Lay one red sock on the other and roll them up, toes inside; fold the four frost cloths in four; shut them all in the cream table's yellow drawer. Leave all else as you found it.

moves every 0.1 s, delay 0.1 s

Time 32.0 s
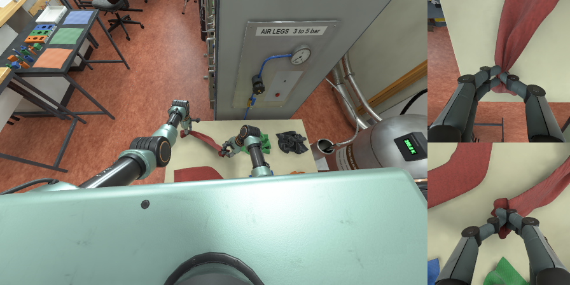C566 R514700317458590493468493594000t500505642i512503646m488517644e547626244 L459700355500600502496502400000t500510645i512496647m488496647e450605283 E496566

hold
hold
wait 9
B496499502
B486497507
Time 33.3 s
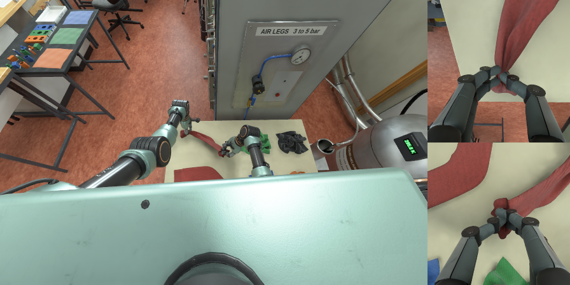C566 R514700317458590493468493594000t500505642i512503646m488517644e547626244 L459700355500600502496502400000t500510645i512496647m488496647e450605283 E496566

B471494513
B457492520
B446489525
B439487529
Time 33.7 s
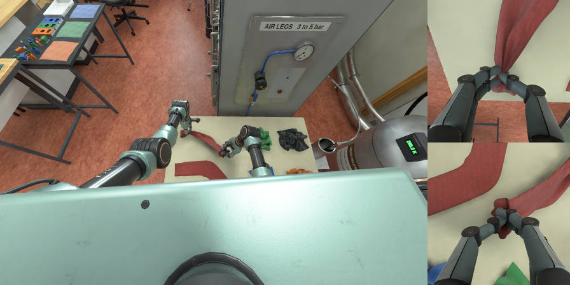C567 R515700315458590492468493594000t500505642i512503646m488517644e547626243 L459701353500600502496502400000t500510645i512496647m488496647e451606282 E496566

B436486530
B439487530
B443488528
B451489524
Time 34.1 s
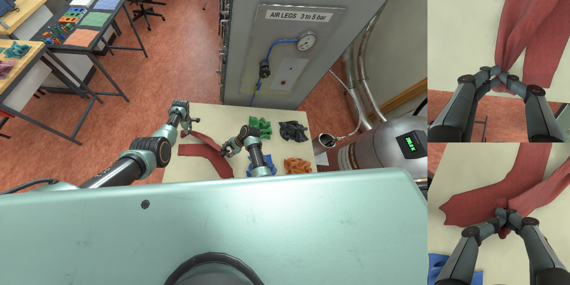C566 R514699318458590493468492594000t500505642i512503646m488517644e546626248 L459700356500600503496503400000t500510645i512496647m488496647e450606288 E496566

B461492519
B475495512
hold
L499501502499500500500
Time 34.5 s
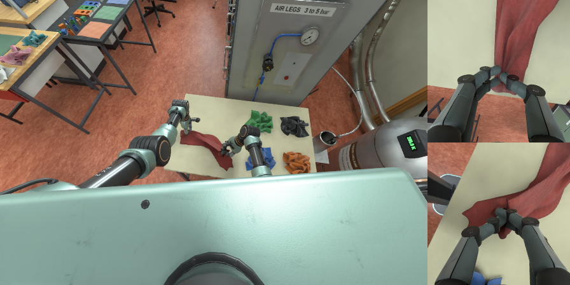C566 R514699318458590493468492594000t500505642i512503646m488517644e546626248 L458700356500600503496503400000t500510645i512496647m488496647e449605286 E496566

hold
hold
hold
hold
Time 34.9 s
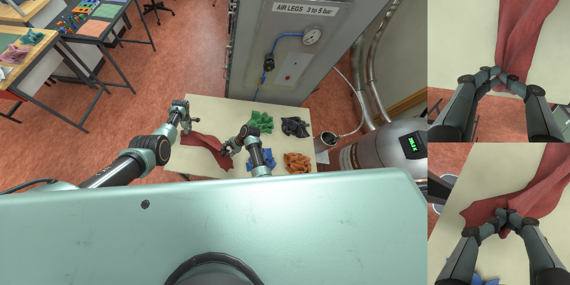C567 R515700316458590492468493595000t500505642i512503646m488517644e547626243 L459701354500600501496501400000t500510645i512496647m488496647e450604282 E496566

hold
hold
hold
L499500501
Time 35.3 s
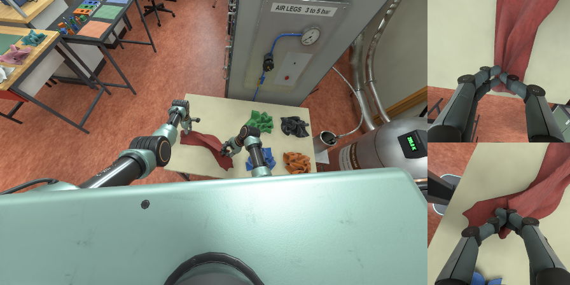C566 R514699317458590493468493594000t500505642i512503646m488517644e547626245 L459700355500600502496502400000t500510645i512496647m488496647e450605284 E496566

hold
L500498498
hold
hold
